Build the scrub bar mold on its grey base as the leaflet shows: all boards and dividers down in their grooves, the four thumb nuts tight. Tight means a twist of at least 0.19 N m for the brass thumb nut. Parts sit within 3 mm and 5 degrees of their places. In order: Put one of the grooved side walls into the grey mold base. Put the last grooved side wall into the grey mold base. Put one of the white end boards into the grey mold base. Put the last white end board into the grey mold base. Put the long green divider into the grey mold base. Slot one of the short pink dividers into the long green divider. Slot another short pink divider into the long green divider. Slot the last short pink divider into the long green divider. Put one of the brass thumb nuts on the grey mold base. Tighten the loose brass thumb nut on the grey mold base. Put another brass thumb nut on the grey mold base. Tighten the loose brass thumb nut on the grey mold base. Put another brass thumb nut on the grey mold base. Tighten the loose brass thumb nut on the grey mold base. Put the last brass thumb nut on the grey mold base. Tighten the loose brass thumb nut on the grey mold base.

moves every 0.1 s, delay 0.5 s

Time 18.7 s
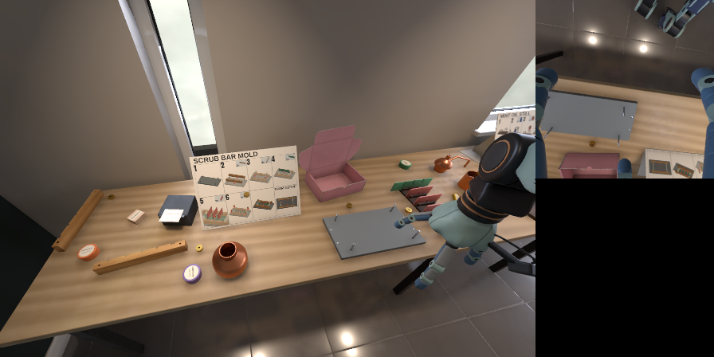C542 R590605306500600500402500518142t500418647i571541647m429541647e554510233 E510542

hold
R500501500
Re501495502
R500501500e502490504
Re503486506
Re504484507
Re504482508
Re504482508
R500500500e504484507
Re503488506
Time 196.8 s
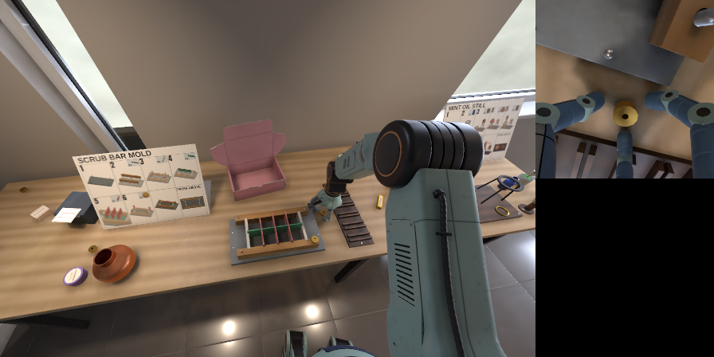C550 R559684359500600500504500600049t500468647i528516646m472516646e557552306 E508550

R499499500t500513500i490495501m510494501
Rt500513500i490494500m511494500
R500500500t500506499i489494499m511494499
Rt500506499i495497499m506497499
Rt500502499i499499499m502499499
Rt500505498i495497497m506497497
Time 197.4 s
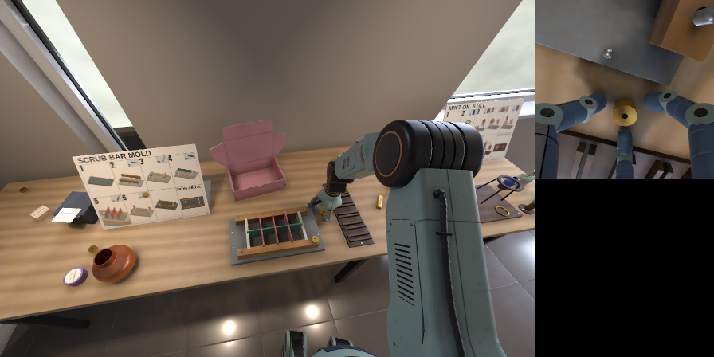C550 R559684359500600500504500600040t500473647i525514647m475514647e557552306 E508550

Rt500508496i489494494m510494494
R500498500t500510495i487492493m513492493
R500490499
R500480499500497500500t500509496i488494494
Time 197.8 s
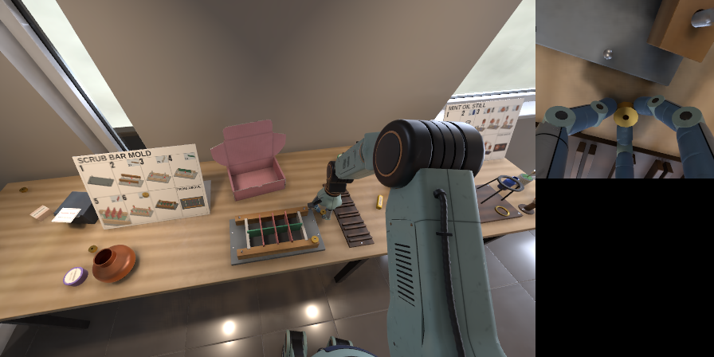C550 R559684359500600500504500600022t500482647i517510647m484509648e557552306 E508550

R500473500500484500500
R500471501500470500500
R500472500499459500500
R499474500499454500500
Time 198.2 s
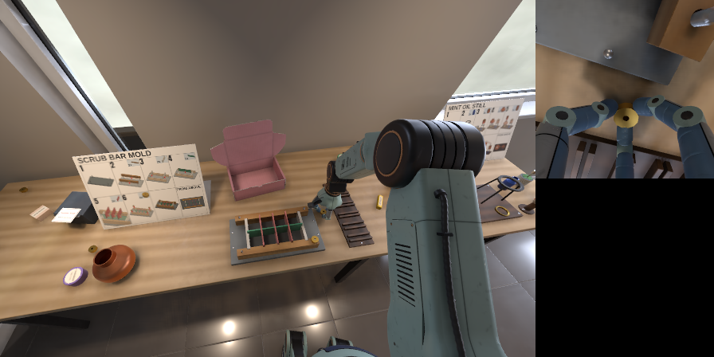C550 R559683359500600500504500600020t500483646i516509646m484509647e557551305 E508550

R497478500500453500500
R495481499500453500500
R492484499500453500500
R489487499500453500500
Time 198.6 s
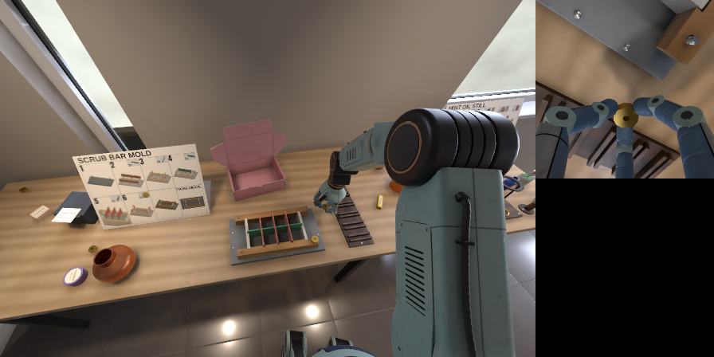C550 R559671359500600500472500596020t500483646i516509646m484509647e557545301 E508550

R485490498500453500500
R480492498500452500500
R477496497499453500500
R475499497499454500500
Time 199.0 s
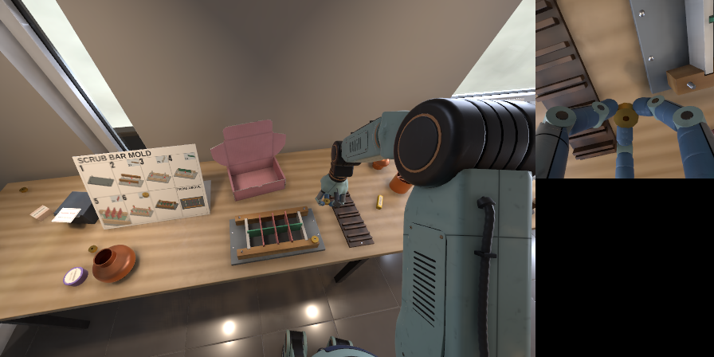C550 R557662358500600500416500554020t500483646i516509646m484509647e556539296 E508550

R473500497500453500500
R474501497500453500500
R478504497500453501500
R483507498500456501500
